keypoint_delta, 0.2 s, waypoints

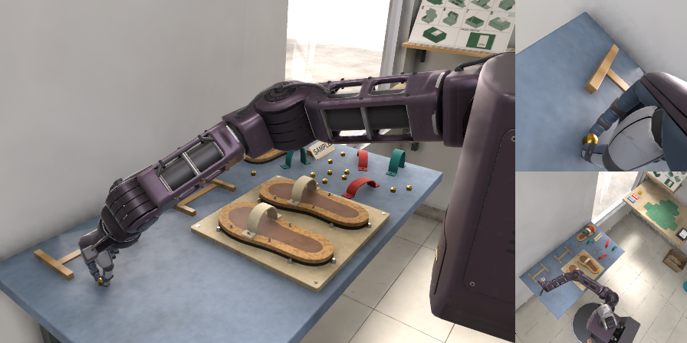R -257 501 605, -2 100 2, -80 -2 61, 2, tips 13 28 104, 14 49 106, 5 37 60, -8 34 53, -18 33 48. Base. Camera 513, 1 44 90, 100 -2 0

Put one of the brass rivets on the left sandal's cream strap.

R513494509497500502505500496t500506498i501493498m500500498r500500499l500500499 B500500500
